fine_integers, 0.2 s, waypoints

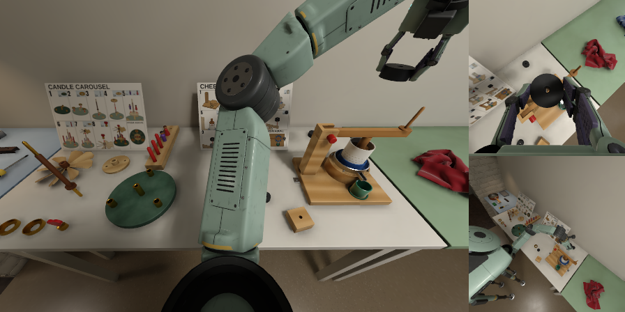R 613 -443 402, 38 -38 -84, -71 -71 0, 57. Base. Head -6 43. Camera 239 -10 502, 72 -7 -69, -10 -99 0
61341,-44334,40246,26103,-10815,7629,5679,0,0,0,-1007,7574

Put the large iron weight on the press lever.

61243,-44136,40510,26048,-10796,7670,4778,552,-1848,-628,-1007,7573
